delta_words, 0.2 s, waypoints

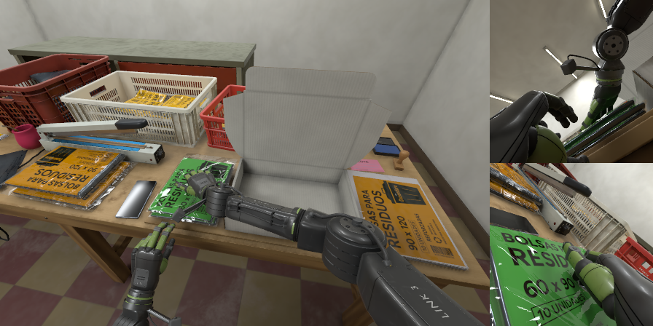R -159 544 478, -20 92 35, -47 -40 79, 0, tips 64 96 80, 23 80 105, 5 84 111, -13 79 106, -31 68 91. L -210 538 325, 17 17 97, -4 99 -16, 47, tips 15 -15 124, 24 -77 125, 6 -78 125, -10 -40 66, -21 -39 59. Base. Head 10 40. Camera 1345, 0 64 77, 100 0 0

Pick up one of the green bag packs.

R left 4 down 1 near 22 tipaway 0t499500499i500500500m500499500r500499499l500500501 L up 1 away 1 tipaway 0 close 8t500496500i500505500m500505500r500500500l500500500 B500500500
